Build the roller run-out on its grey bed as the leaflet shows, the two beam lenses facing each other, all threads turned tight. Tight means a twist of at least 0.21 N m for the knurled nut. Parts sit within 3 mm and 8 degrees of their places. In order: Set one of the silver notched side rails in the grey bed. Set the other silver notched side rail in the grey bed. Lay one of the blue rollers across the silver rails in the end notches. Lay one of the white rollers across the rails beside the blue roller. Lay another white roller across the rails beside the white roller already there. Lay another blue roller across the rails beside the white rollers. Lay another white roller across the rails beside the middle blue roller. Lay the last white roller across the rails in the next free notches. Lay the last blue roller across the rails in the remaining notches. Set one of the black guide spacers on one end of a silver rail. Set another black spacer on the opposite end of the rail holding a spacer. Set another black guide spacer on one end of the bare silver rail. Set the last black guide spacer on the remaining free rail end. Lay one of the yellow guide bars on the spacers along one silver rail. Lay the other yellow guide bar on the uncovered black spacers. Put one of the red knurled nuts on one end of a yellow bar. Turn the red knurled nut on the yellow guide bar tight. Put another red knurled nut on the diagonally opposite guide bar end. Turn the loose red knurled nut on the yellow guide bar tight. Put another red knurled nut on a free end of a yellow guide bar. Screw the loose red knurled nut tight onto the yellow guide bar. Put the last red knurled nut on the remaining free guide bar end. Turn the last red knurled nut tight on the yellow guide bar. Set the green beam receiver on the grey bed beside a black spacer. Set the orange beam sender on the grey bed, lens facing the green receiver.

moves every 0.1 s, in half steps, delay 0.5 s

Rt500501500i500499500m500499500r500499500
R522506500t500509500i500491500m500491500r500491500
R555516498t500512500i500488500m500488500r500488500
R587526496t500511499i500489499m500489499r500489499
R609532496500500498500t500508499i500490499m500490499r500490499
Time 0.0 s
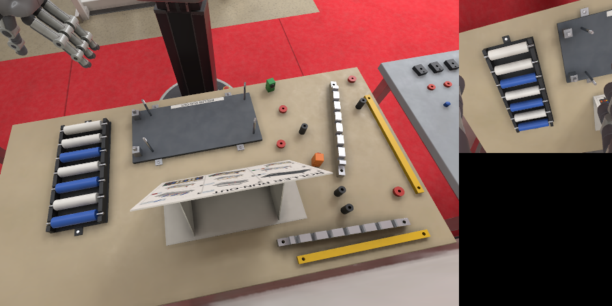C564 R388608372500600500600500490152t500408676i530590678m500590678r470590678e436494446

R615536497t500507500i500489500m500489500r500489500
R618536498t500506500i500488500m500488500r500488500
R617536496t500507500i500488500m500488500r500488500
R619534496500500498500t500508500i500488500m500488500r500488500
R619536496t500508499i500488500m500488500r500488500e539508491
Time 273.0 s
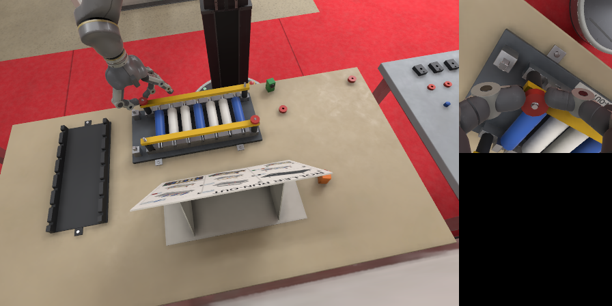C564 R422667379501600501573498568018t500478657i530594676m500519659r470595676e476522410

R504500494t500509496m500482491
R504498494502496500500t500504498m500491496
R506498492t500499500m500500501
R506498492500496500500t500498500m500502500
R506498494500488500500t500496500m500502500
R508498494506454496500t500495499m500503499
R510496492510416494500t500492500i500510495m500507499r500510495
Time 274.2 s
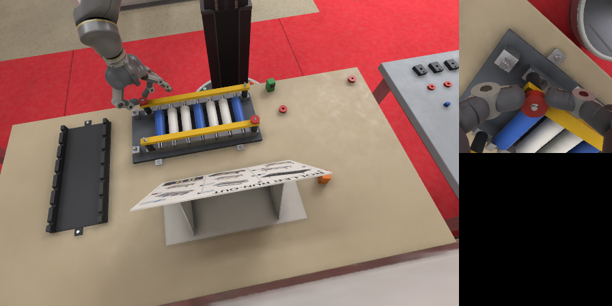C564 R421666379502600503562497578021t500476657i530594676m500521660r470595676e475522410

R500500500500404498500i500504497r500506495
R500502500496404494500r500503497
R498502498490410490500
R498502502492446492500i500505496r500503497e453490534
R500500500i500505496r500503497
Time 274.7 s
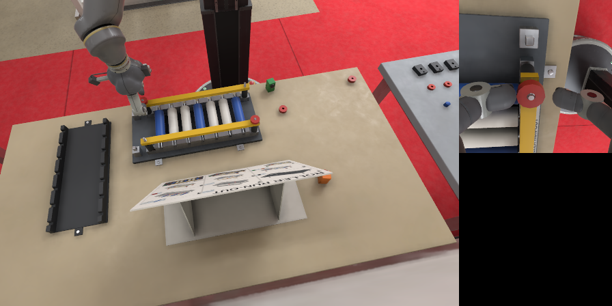C564 R423666379497599511471489595036t500468658i530617664m500528660r470617662e471520413

R502500500500500500500i500504496r500503497
Rt500502500
Rt500504500i500502498m500496500r500506494
R498502500498506498500t500508500m500489500
R500504498498508496500t500503499i500503497m500495498r500506495
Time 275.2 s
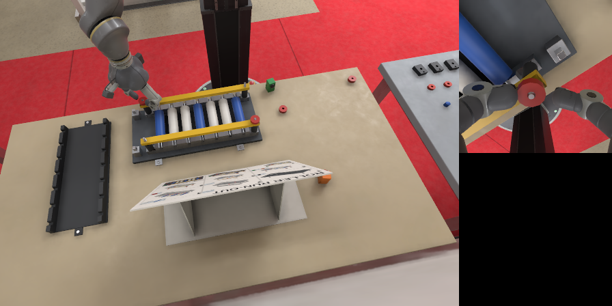C564 R422666378496600502411495545034t500470658i530620661m500527660r470619662e461517421

R498502500500510498500t500507496i500499500m500490494r500502498
R496502500500512500500t500511494i500496503m500484490r500497502
R498500500500520500500t500513493i500494505m500483490r500492506
R496500500500528500500t500515494i500495504m500481491r500492506
R496500500500532500500i500496503r500492506
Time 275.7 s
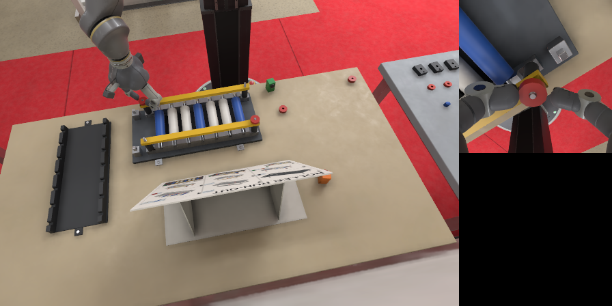C564 R423667378497600502411496546028t500472658i530621660m500523660r470618662e461517422

R498500502500532500500t500515494m500481491r500492505
R498500502500532500500i500497502r500492505
R498500502500534500500r500492505
R498500502500534500500r500492504
R500500502500490500500
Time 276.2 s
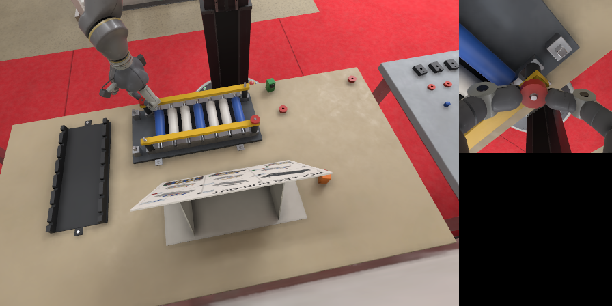C564 R423667378498600502420497560022t500474656i530612667m500520658r470614665e461517420

Ri500499501r500496502
Rr500495502
hold
hold
R500502502t500508496i500501499m500488494r500499500
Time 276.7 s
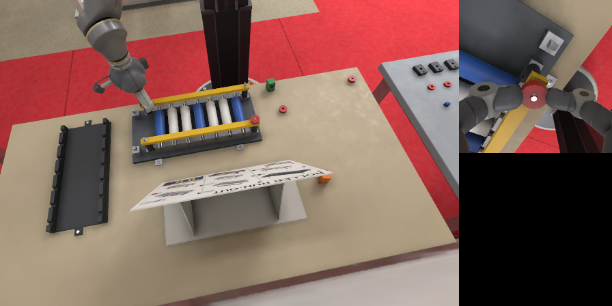C564 R423667378498600503441497580022t500475657i530608670m500520659r470602673e464518418

Rt500501499m500497499r500502499
Rt500499500i500502499m500501500
Rt500498500m500502500
R500498502t500497500m500503500
R502492502500498500500t500494501i500506496m500507500r500506497
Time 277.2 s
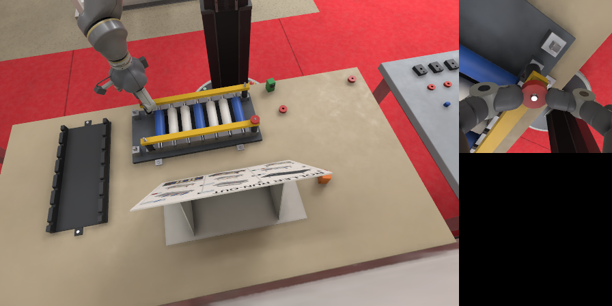C564 R423667378498600502433497574021t500476657i530606672m500520659r470595676e464518419

R510476500500488500500t500492502i500512492m500508501r500514492
R526462499500472498500t500495500i500509493r500517490
R558466500500452498500t500498500i500513490r500516490
R586480503500436498500i500510491r500512492
R602490502500428498500i500508493r500510492
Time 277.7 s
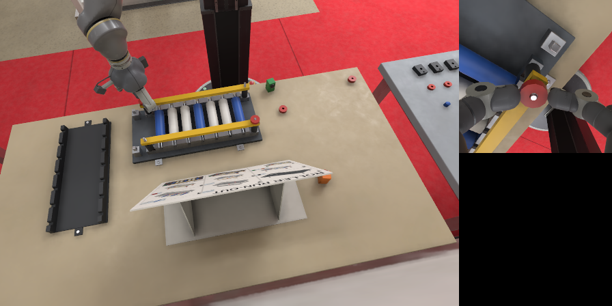C564 R423666378498600503433497574028t500472657i530606672m500523659r470597675e464517419

R606496502500426496500r500507494
R606498502500424496500i500503497
R606498502500424496500e517486515
R608498502498424496500e518488513
R606498502498426498500i500503497e520490507
